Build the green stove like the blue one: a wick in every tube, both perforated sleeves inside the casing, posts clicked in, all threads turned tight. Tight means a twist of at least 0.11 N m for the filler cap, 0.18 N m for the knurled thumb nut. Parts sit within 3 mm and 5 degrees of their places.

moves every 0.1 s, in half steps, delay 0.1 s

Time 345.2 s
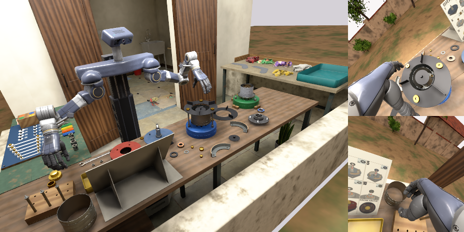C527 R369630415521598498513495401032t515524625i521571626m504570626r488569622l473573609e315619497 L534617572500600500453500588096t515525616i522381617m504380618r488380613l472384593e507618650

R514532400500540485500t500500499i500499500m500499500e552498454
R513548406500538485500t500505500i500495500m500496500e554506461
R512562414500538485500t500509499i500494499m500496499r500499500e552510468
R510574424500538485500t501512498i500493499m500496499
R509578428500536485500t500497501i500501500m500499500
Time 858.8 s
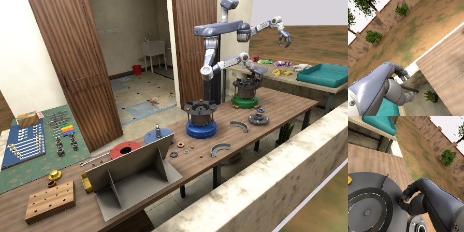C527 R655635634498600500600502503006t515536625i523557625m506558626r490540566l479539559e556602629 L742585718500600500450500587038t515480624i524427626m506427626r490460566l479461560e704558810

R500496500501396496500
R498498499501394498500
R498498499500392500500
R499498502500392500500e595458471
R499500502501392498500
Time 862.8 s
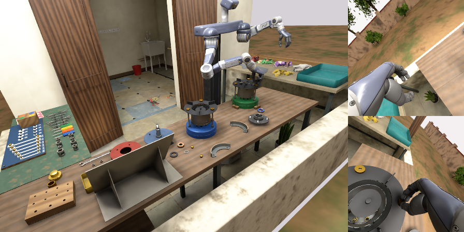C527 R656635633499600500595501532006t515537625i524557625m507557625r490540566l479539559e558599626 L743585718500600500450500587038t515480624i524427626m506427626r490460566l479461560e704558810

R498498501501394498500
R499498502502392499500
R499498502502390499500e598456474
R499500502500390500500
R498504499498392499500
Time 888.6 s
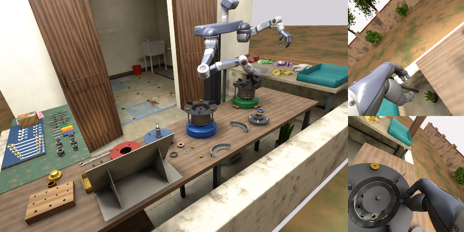C527 R651639635500600501599500513000t514558618i525544624m507564624r490541557l479540552e549603632 L743585718500600500450500587038t515480624i524427626m506427626r490460566l479461560e704558810

Rl500501499
Rr500501499
Rr500501499l500501500
hold
hold
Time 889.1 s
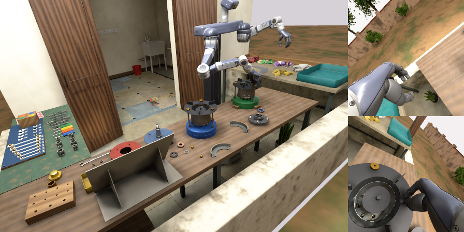C527 R651639635500600501599500513000t514558618i525544624m507564624r490543556l478542551e549603632 L743585718500600500450500587038t515480624i524427626m506427626r490460566l479461560e704558810

hold
hold
hold
Rt504507496i496494497m499491496r500500501l500499501
Rt502488503i499508501m499498499r500499504
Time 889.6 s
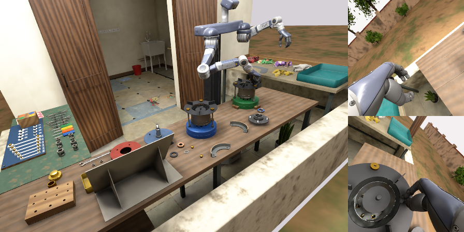C527 R651639635500600501599500513000t514558618i525545624m507564624r490543556l478542551e549603632 L743585718500600500450500587038t515480624i524427626m506427626r490460566l479461560e704558810

Rt501469506i500521502m500505501r500498508l501497505
Rt501466506i501523502m500507501r500499505l501498505
Rm500507501
Ri500513501m500505501r500500502l500500502
Ri499510500l500500502
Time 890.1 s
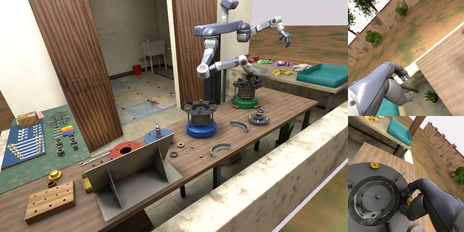C527 R650639634500600500599500513031t515524624i524567625m506572625r490541563l478539557e549603632 L742585718500600500450500587038t515480624i524427626m506427626r490460566l479461560e704558810

Ri499509500r500500502
Ri499506500r500500502l501500502
hold
R498492501i500501500r500499501
R498478501i500503500
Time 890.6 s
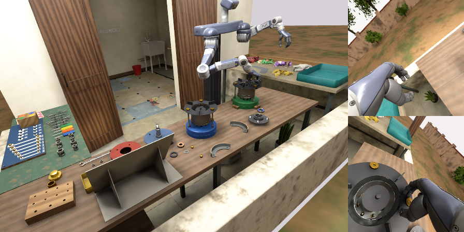C527 R650639634500600500599500512037t515522624i523576625m507573626r490541566l479539559e549603632 L743585718500600500450500587038t515480624i524427626m506427626r490460566l479461560e704558810

R502472494500498500500t501511498i500495499m499494498r500500499l500500499
R506476487t502523494i499488498m499488496r500500497l500500498
R509484484500496500500t500497501i501497500m500499500r500500501l500500501
R511488480500494500500i501501501m501505502
R509492484r500500502
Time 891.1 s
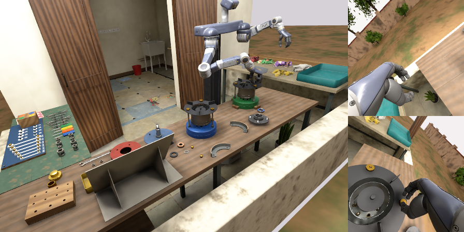C527 R652633630499600500599501516028t516527624i524571625m506569625r490540566l479539559e552599628 L743585718500600500450500587038t515480624i524427626m506427626r490460566l479461560e704558810

hold
hold
hold
hold
hold
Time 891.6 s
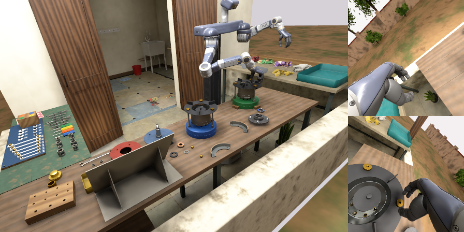C527 R653633629499600500599500516034t515522625i524571625m507572625r490540566l479539560e553599628 L743585718500600500450500587038t515480624i524427626m506427626r490460566l479461560e704558810

hold
R498508501t500501500i500499500m500499500
R495516503
R495518503
R497518503
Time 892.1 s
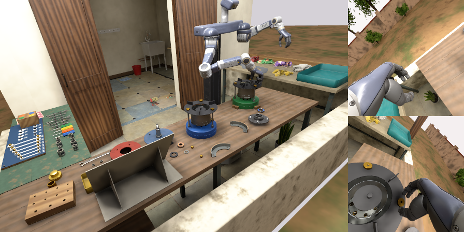C527 R653636630499600500599500516033t515523625i524571625m507571625r490540566l479539560e552601629 L743585718500600500450500587038t515480624i524427626m506427626r490460566l479461560e704558810

R498518501
R498518501
R498512501
hold
hold
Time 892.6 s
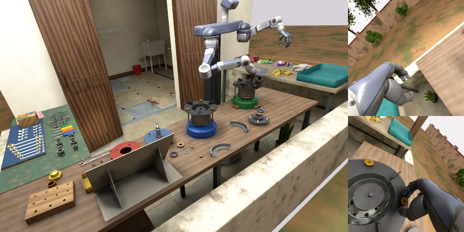C527 R653639630500600500599500516033t515523625i524570625m507570625r490540566l479539560e552602630 L743585718500600500450500587038t515480624i524427626m506427626r490460566l479461560e704558810

hold
Rm499501500
hold
hold
Rt500505500i500495500m500495500
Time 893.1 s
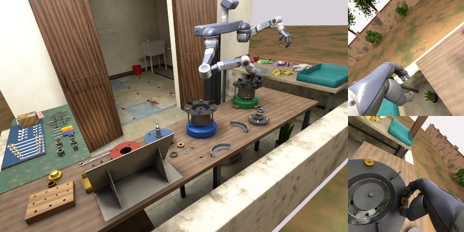C527 R653639630499600500599500516033t515523625i524570625m506571625r490540566l479539560e552602630 L743585718500600500450500587038t515480624i524427626m506427626r490460566l479461560e704558810

hold
Rt500506500i500495500m501495500
Rt500506500i500495500m500495500
Rt500506499i500495500m500495500
Rt500507499i500497500m500495500
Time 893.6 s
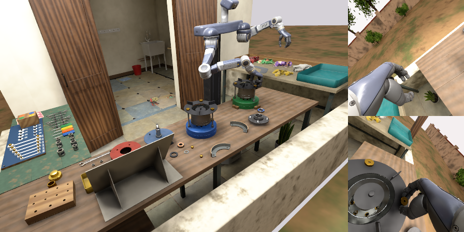C527 R653639630499600500599501516021t515527625i524563626m506563625r490540566l479539560e552602630 L742585718500600500450500587038t515480624i524427626m506427626r490460566l479461560e704558810

Ri500501500m501500500
Rt501512497i499494498m500496498r500500498l500500499
Rt502523492i498488496m499490495r500500497l501500497
Rt503531487i497483494m499485493r500500497
Rr500500497l501501497
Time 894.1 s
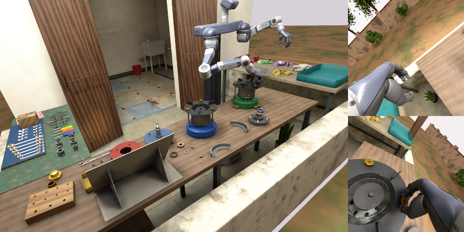C527 R653639630499600500599500516016t515530624i524562625m506561625r490540564l479539557e552602630 L742585718500600500450500587038t515480624i524427626m506427626r490460566l479461560e704558810

Rt504530488r500500497l501500497
Rr500500497l500500498
Rr500500497l500500498
hold
R498502501500512500500r500501497l500501498e496498501
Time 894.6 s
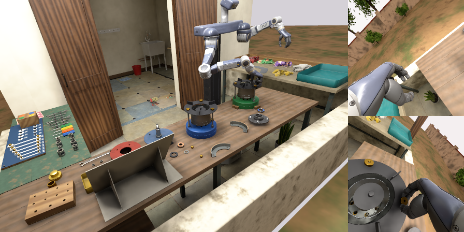C527 R653639630500600500599500516016t515530624i524562625m507561625r490540559l479539554e552602630 L743585718500600500450500587038t515480624i524427626m506427626r490460566l479461560e704558810

R498504501500548500500
R498504501498576499500
R498502499498558499500t508530488r499501499l500501499
R499502498
R499502498500506500500t514530488i498487495m498484493r500501499l500501499
